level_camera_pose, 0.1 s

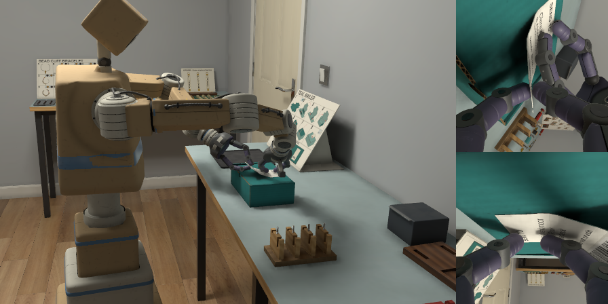R 155 499 1537, -8 69 72, -99 0 -11, 15, tips 0 -16 146, 0 15 147. L 76 479 1524, 80 47 -37, 55 -82 15, 0, tips 0 8 146, 0 -7 146. Base. Camera 589, 0 27 96, 100 -2 0
R539625634492569572401500489015t500500500i500500500 L519620631580547463555418515000t500500500i500500500 B500500500

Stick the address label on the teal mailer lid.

R539626634492569572401500489015t500500501 L520619631580547463555418515011t500507500i500490500
